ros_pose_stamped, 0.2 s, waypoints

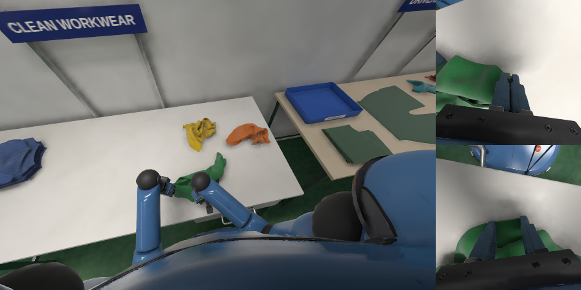R 328 4 835, 0 0 -100, -35 94 0, 41. L 376 163 887, 11 -7 -99, 43 90 -1, 7. Base. Head -12 55. Camera 100 -15 1617, 56 -12 -82, -21 -98 0
right_pose: {position: {x: 0.3284, y: 0.0036, z: 0.8354}, orientation: {x: -0.177, y: 0.984, z: 0.001, w: 0.002}}
right_gripper: {position: 0.0413}
left_pose: {position: {x: 0.3758, y: 0.1627, z: 0.8869}, orientation: {x: 0.221, y: 0.973, z: -0.020, w: 0.059}}
left_gripper: {position: 0.0066}
base: {forward: 0.0000, left: 0.0000, turn_left: 0.000}
head: {pan: -0.211, tilt: 0.961}

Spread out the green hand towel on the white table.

right_pose: {position: {x: 0.3273, y: 0.0028, z: 0.8321}, orientation: {x: -0.177, y: 0.984, z: 0.001, w: 0.002}}
right_gripper: {position: 0.0363}
left_pose: {position: {x: 0.3762, y: 0.1629, z: 0.8866}, orientation: {x: 0.219, y: 0.974, z: -0.020, w: 0.059}}
left_gripper: {position: 0.0044}
